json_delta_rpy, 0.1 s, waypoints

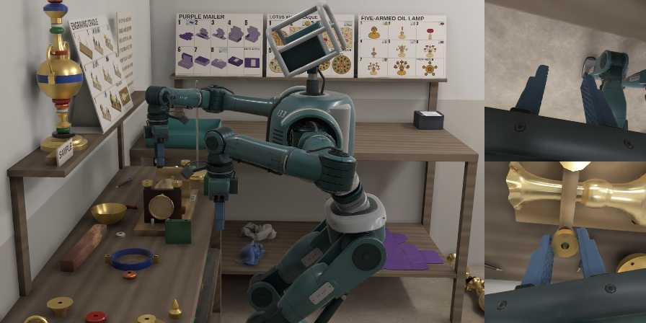R 504 -64 894, 0 0 -100, -32 95 0, 28. L 279 402 861, 0 0 -100, 0 -100 0, 40. Base. Camera 180 1933 1420, 3 -97 -25, -100 -3 1

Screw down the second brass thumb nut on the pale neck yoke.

{"right": {"position": {"x": 0.0, "y": 0.1, "z": 0.0}, "rotation": {"roll": 0.0, "pitch": 0.0, "yaw": -28.2}, "grip": 0.00}, "left": {"position": {"x": -0.5, "y": 0.2, "z": 0.1}}, "base": {"forward": -0.1, "left": 0.6, "turn_left": 0.0}}
